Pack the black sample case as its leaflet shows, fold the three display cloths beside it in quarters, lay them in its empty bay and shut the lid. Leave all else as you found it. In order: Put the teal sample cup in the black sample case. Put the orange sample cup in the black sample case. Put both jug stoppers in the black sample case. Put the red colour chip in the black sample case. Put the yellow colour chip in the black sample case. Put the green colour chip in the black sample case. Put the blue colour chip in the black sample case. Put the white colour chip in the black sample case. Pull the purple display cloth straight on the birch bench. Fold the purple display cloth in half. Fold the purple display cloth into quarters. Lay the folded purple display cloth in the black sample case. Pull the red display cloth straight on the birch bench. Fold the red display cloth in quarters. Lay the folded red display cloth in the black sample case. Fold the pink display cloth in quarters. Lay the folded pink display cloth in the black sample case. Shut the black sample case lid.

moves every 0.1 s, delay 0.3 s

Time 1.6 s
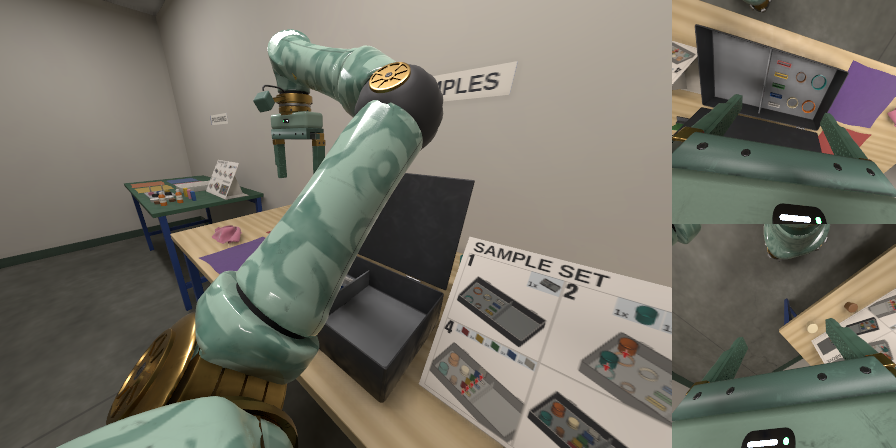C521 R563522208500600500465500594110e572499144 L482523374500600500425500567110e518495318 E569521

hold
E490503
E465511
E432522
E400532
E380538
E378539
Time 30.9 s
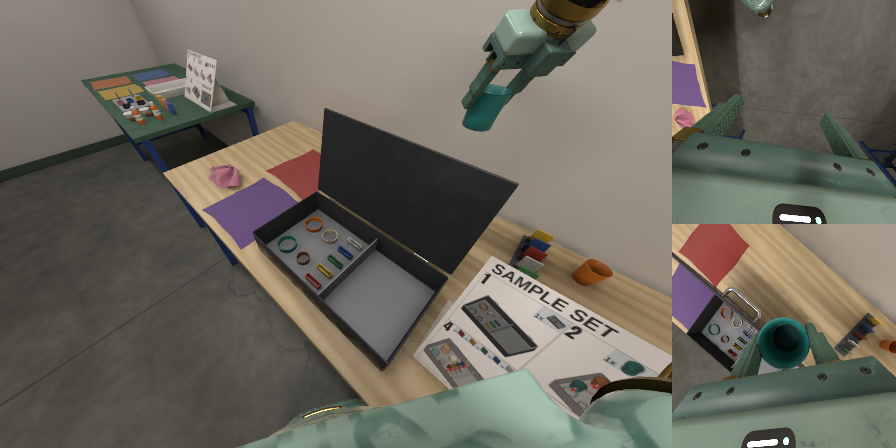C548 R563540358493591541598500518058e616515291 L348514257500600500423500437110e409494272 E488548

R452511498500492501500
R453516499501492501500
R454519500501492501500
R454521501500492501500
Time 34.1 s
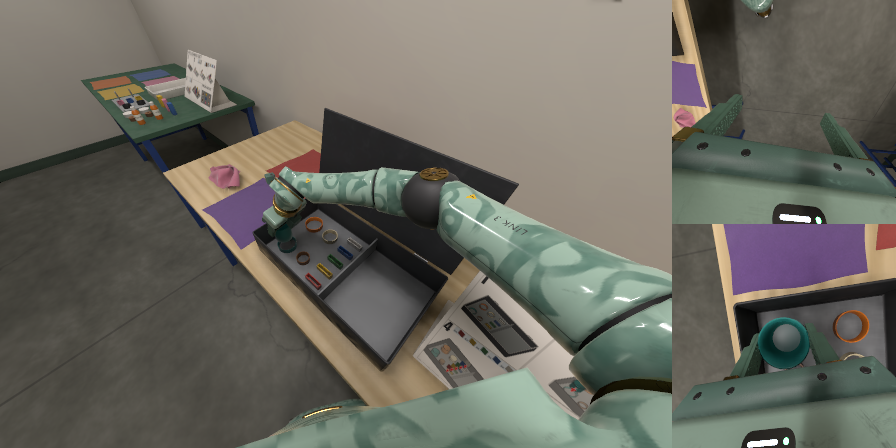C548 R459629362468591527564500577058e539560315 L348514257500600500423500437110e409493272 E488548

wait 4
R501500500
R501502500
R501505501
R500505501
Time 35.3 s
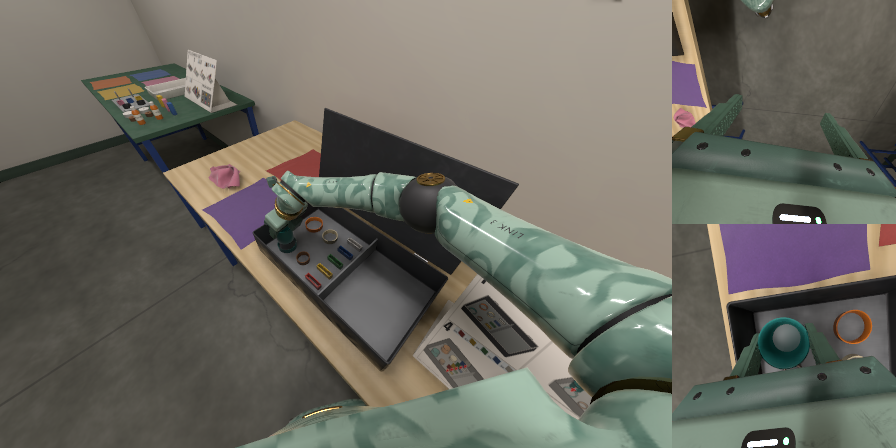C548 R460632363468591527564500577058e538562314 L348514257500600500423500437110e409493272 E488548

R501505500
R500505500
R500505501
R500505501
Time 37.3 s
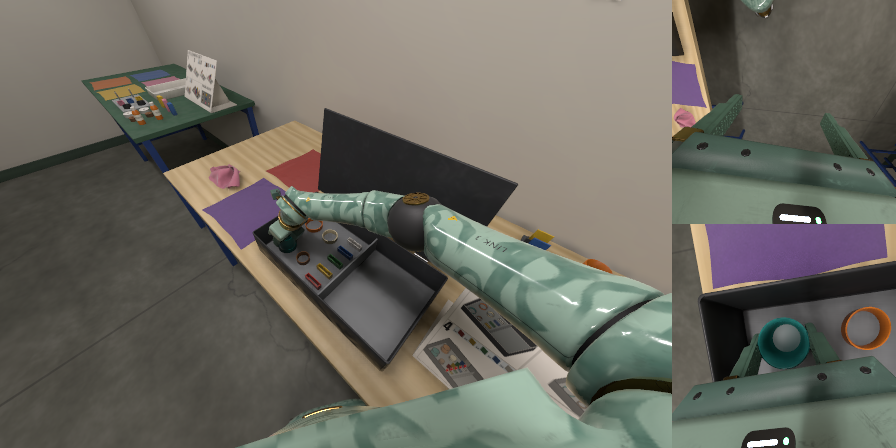C548 R460643364468591528564500577058e534568311 L348514257500600500423500437110e409494272 E488548

hold
hold
R501499500500500500517
hold
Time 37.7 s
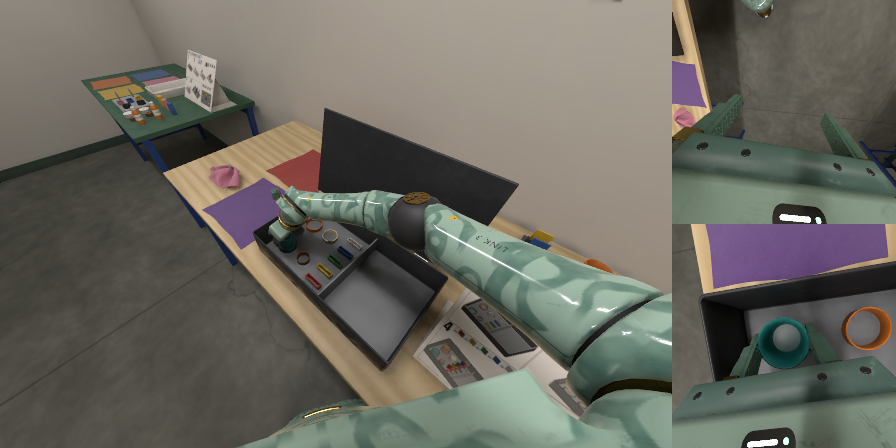C548 R460642363468591527564500577058e534568311 L348514257500600500423500437110e409493272 E488548

hold
R500500499
hold
hold
hold
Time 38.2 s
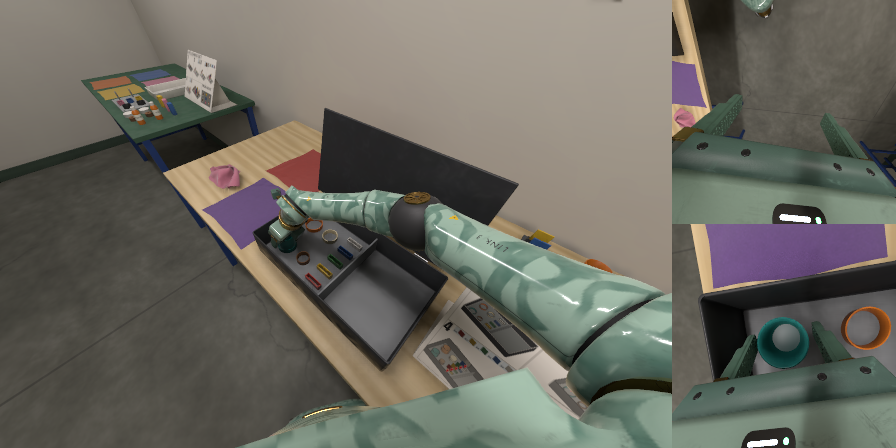C548 R460642363468591527564500577075e534568311 L348514257500600500423500437110e409494272 E488548

R500496500
R500492500
R500486500
R500482500
R501475499
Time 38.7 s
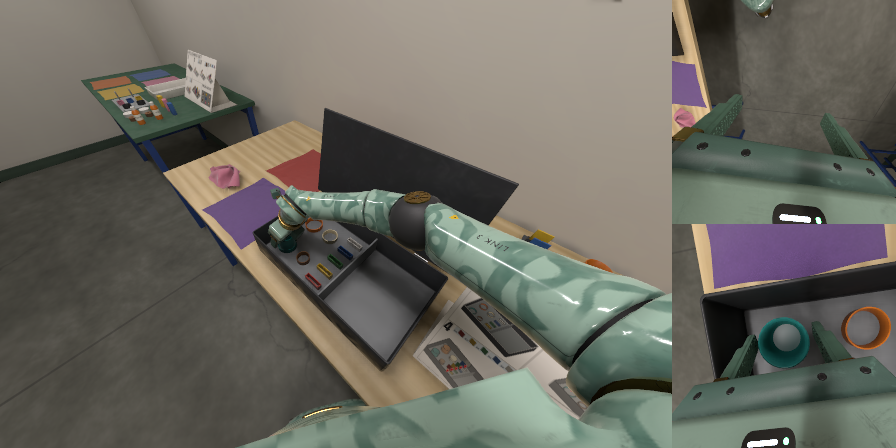C548 R460641363468591527564500577075e535567311 L348514257500600500423500437110e409493272 E488548

R501469499
R504464499500501500500
R506461498500502500500
R510458498499504500500
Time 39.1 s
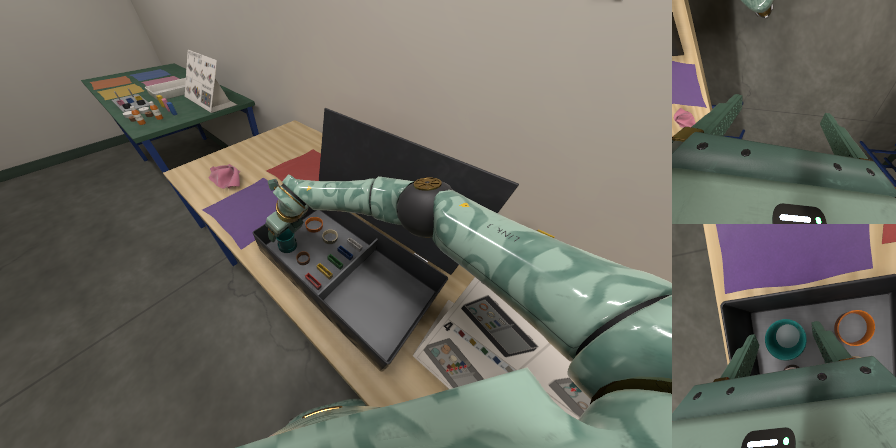C548 R460631363467590527564500577075e539561315 L348514257500600500423500437110e409494272 E488548

R513456497499505500500
R517455495500505500500
R519455494500506500500
R521455494499507500500
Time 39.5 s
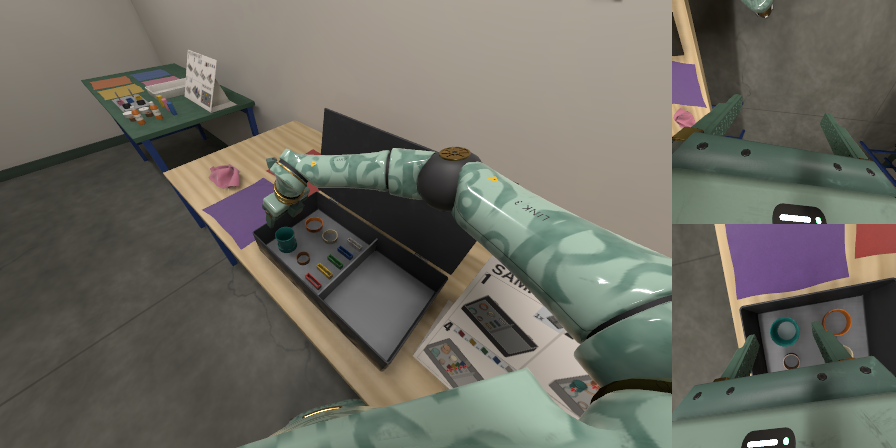C548 R464613362469590529568500573075e546550319 L348514257500600500423500437110e409494272 E488548

R522454494499508500500
R523455494499508500500
R524456494499507499500
R527459494499508499500
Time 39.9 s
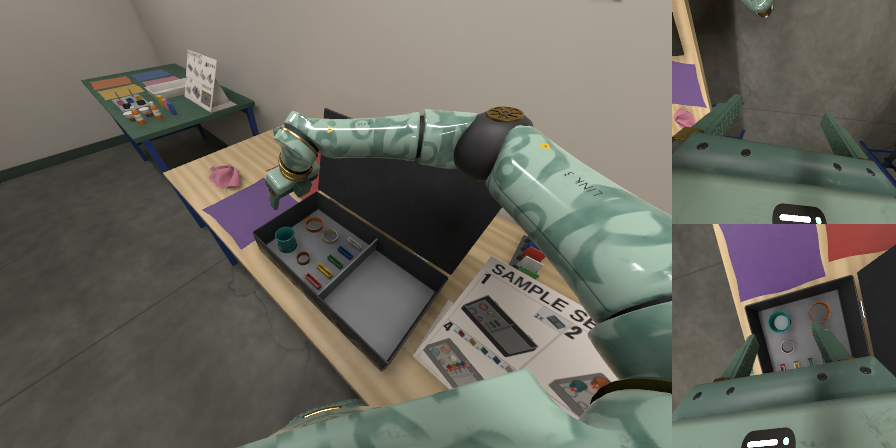C548 R473593360471590532575500566075e557537320 L348514257500600500423500437110e409494272 E488548

R530462494500509500500
R535467494500509500500
R539472495499509499500
R543476495499510499500
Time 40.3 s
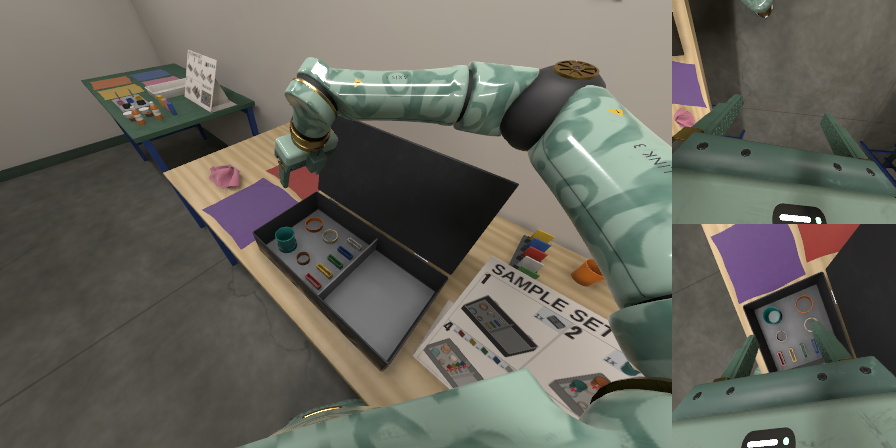C548 R484576357475590535582500557075e567526319 L348514257500600500423500437110e409494272 E488548

R546479495499510500500
R548480494499510500500
R549481494500510499500
R549481495500511499500
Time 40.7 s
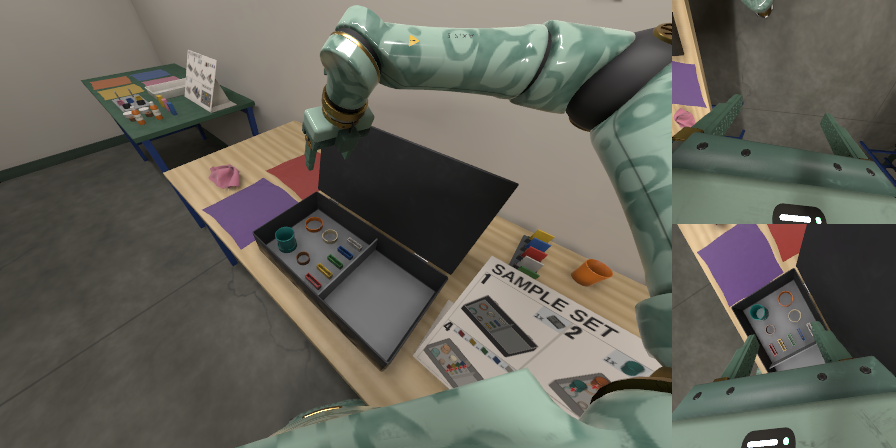C548 R502565355480590538589501545075e582519315 L348514257500600500423500437110e409493272 E488548

R549481495499511500500
R548482494499510500500
R549482494499510499500
R549482495499511499500
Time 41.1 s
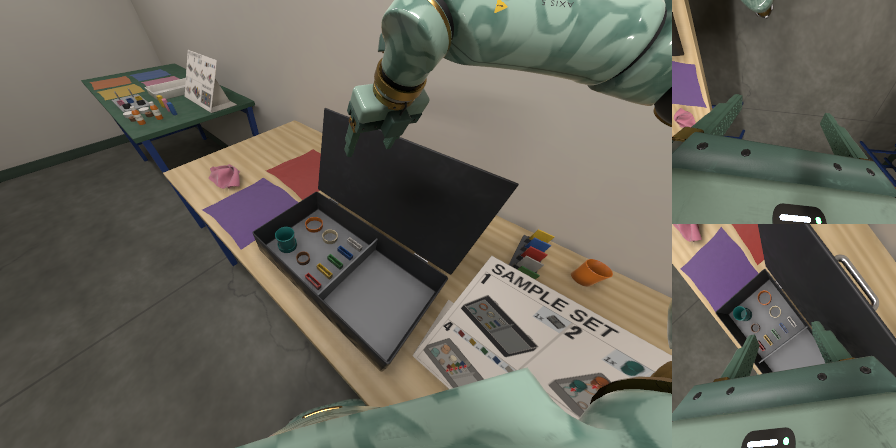C548 R523557352486590541595501531075e598516307 L348514257500600500423500437110e409493272 E488548

R549484495500511499500
R550488495500510499500
R550491494500510500500
R551496494500510500500
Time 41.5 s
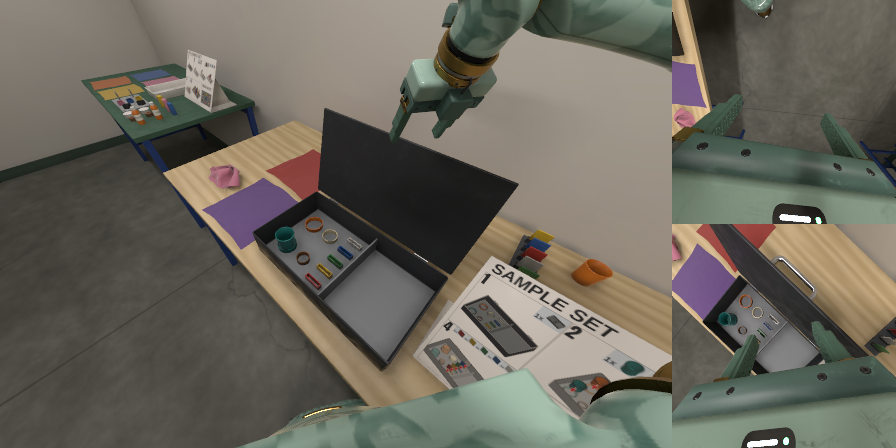C548 R543550350493590542599500516075e611515297 L348514257500600500423500437110e409493272 E488548

R551500495500510499500
R551504495500510499500
R552506495500510499500
R552507494501510499500
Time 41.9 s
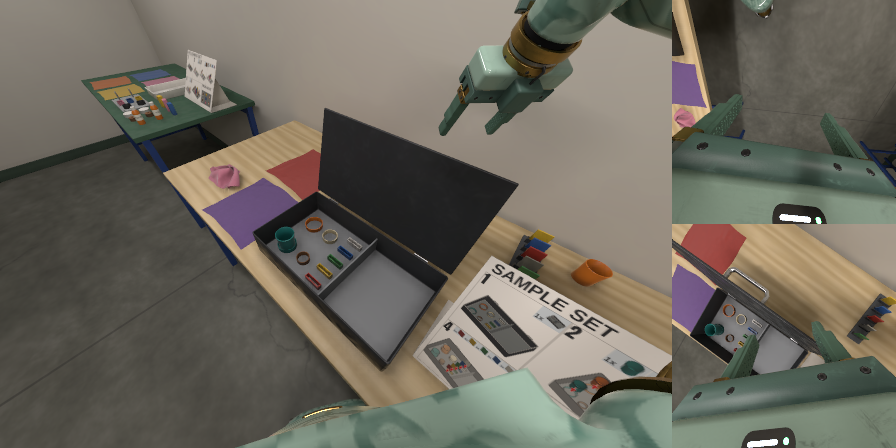C548 R565548347499590543600501502075e622520285 L348514257500600500423500437110e409493272 E488548

R552508494501510499500
R552509494500510499500
R553508494500510499500
R552508494501510499500
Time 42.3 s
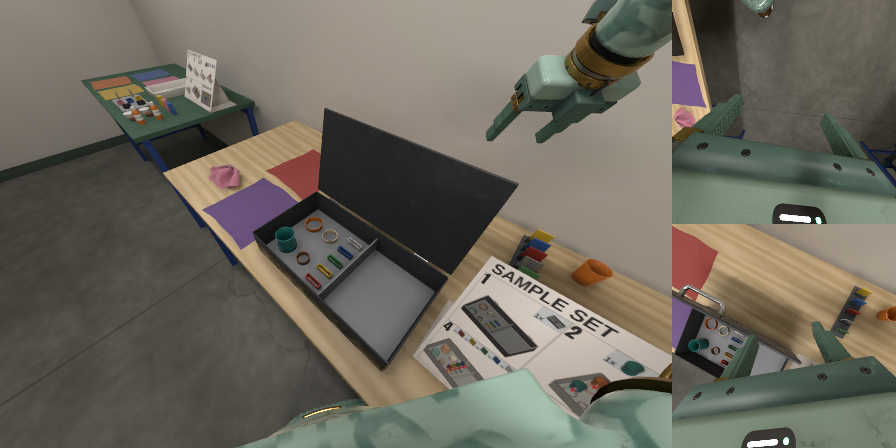C548 R586551345505590544599500487075e631529274 L348514257500600500423500437110e409493272 E488548

R552508494501510499500
R553508494500510499500
R553508494500511499500
R552509494501511499500e503517484 Le499500500
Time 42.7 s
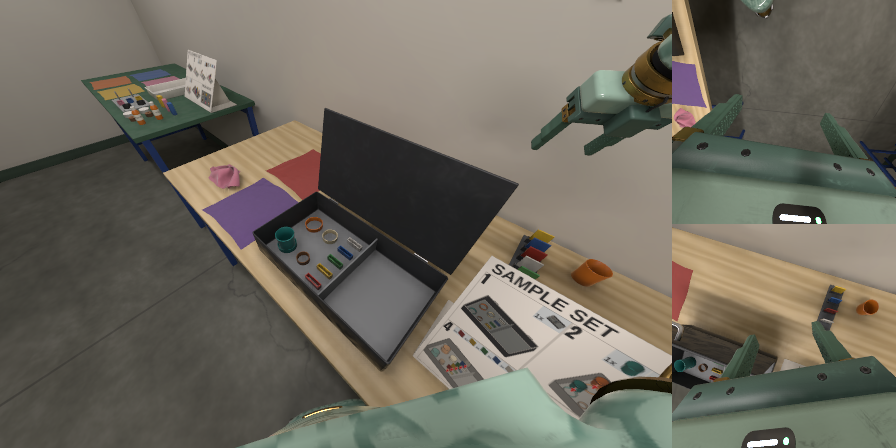C548 R608554342512589544596500473075e635538263 L348514257500600500423500437110e409493272 E488548

R552509494501510499500
R550512494501509499500
R547516494500509499500
R544522494500509499500
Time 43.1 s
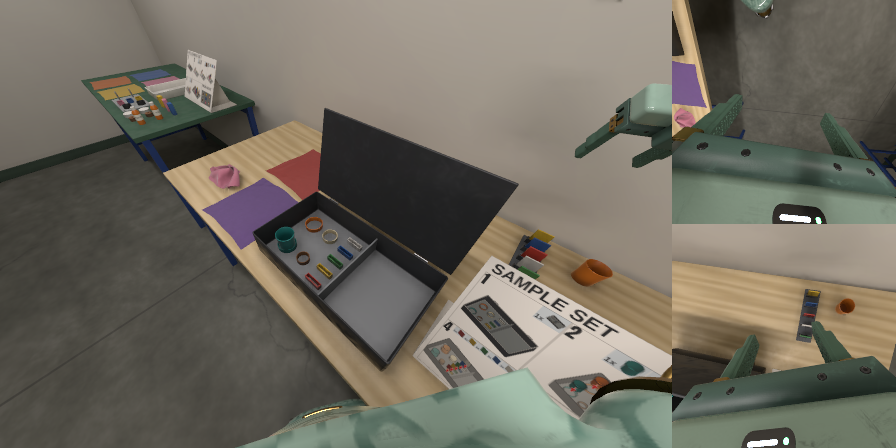C548 R630558340518589542591501460075e637544256 L348514257500600500423500437110e409494272 E488548

R540527494501509499500
R536533494501508499500
R533537493501507499500
R531540493501507499500
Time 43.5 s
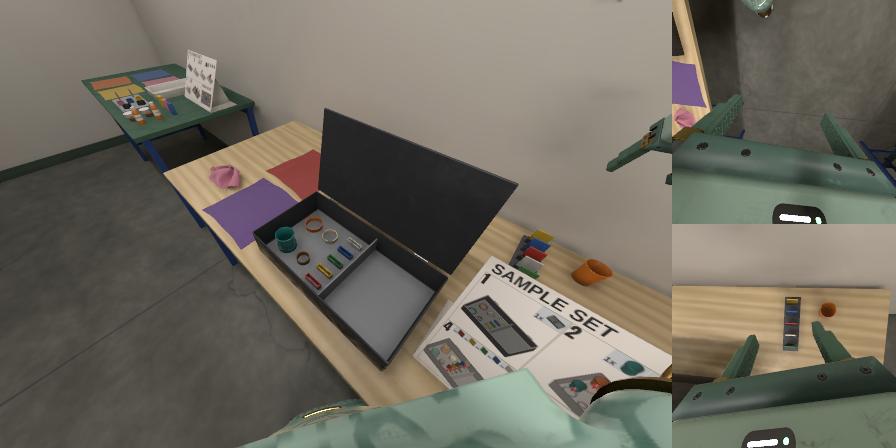C548 R649567337524588540585501448075e637549250 L348514257500600500423500437110e409494272 E488548

R529542494501507499500
R529543494500507499500
R529543493500507499500e500501493
R529543493501507499500e500500495
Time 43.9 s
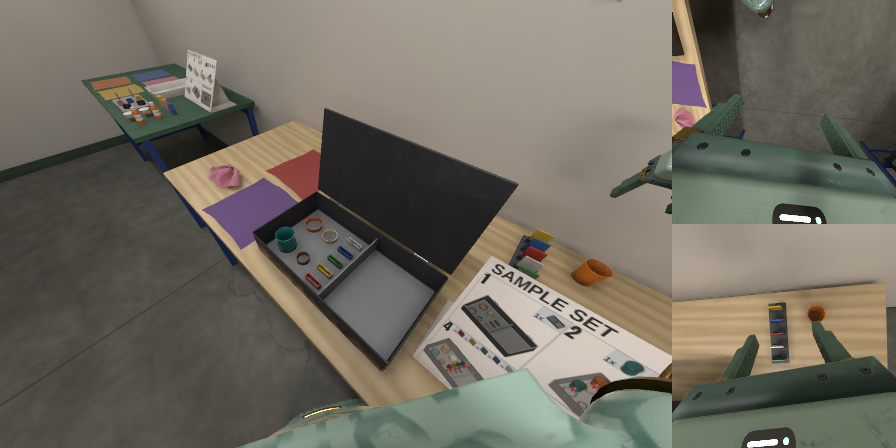C548 R662584335529588538580501439075e637554245 L348514257500600500423500437110e409494272 E488548

R528542493501507499500e500499498
R526539494501506499500e501495503
R524535495501505498500e501493505
R521528495501505499500e501493508
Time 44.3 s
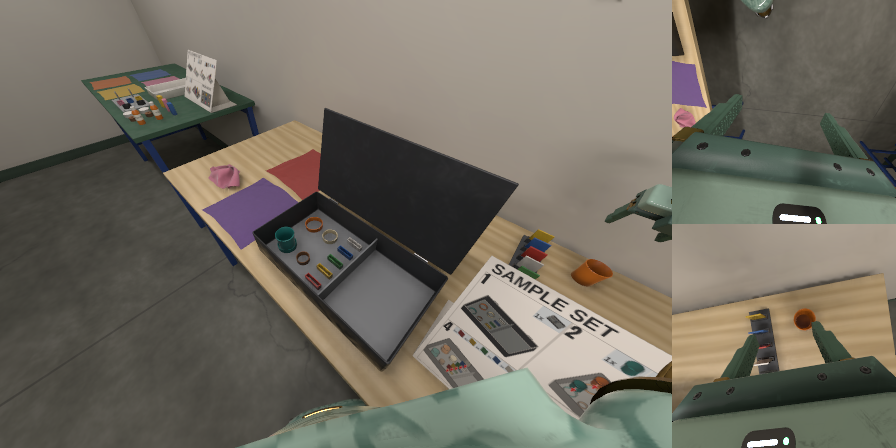C548 R674602332533588536573501432075e637554243 L348514257500600500423500437110e409494272 E488548

R516522496501504499500e501493509
R511516496e501494507
R507509498500501499500
R504504499500501500500
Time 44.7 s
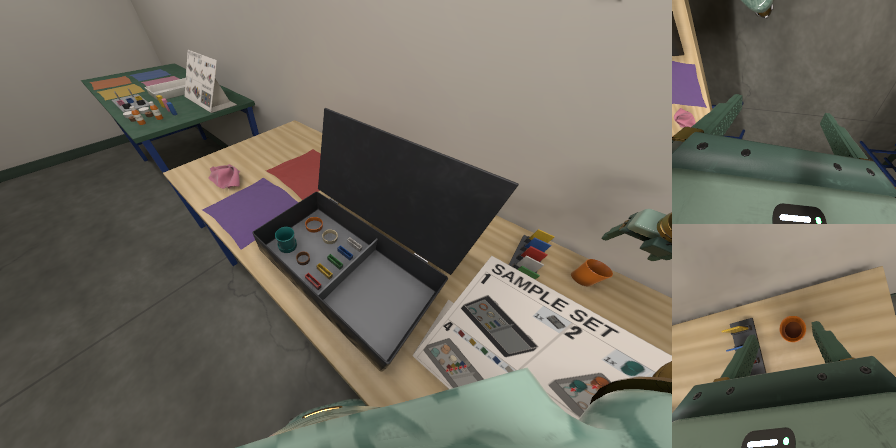C548 R682615331536587534568500426075e637551246 L348514257500600500423500437110e409494272 E488548

hold
hold
hold
hold
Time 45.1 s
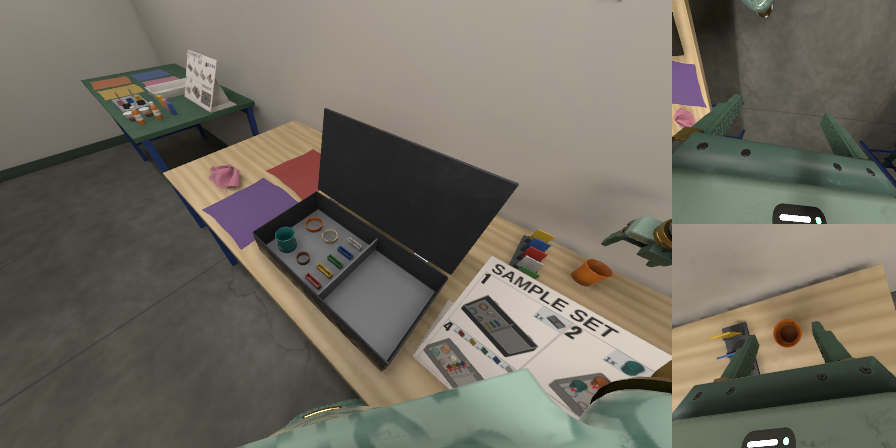C548 R684618330537587533567500426075e637550248 L348514257500600500423500437110e409494272 E488548

hold
R499500499
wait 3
R501503501500500500507
R501508502
R502514503e500493513
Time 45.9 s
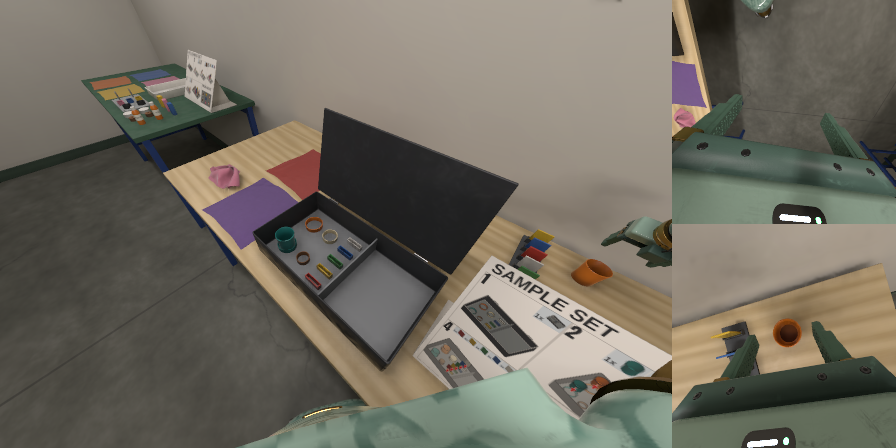C548 R684618330537587533567500426075e637550248 L348514257500600500423500437110e409494272 E488548

R503520504e499489519
R503525504e497489525
R503527504
R502527503
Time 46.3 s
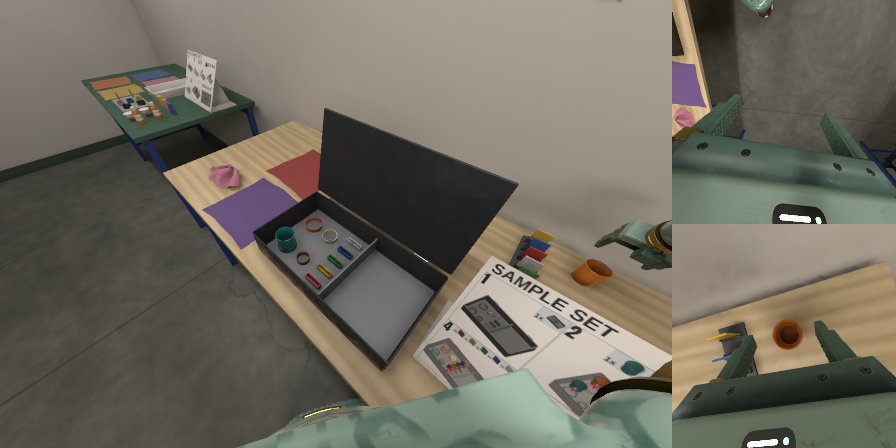C548 R685624332537587533567500426082e637547253 L348514257500600500423500437110e409493272 E488548

R501527501
R501524500500500499500
R500520500e493509516
R500514500
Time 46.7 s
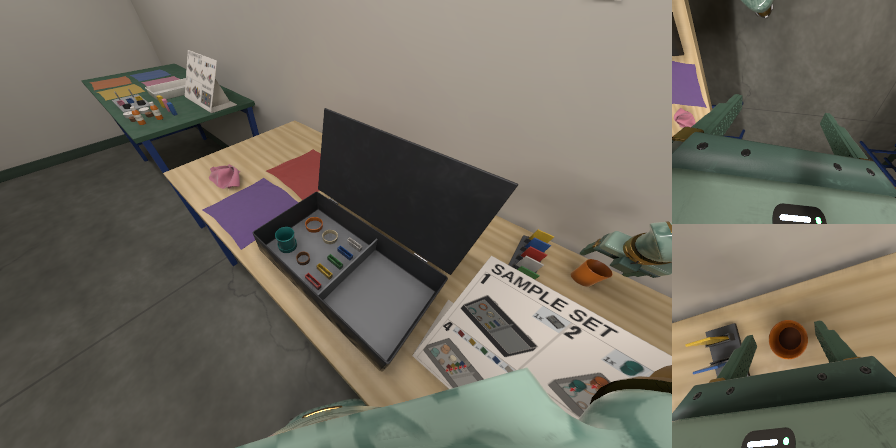C548 R686636333537587533567500426082e634545266 L348514257500600500423500437110e409494272 E488548

R500509499
R500504500
R500501499
hold
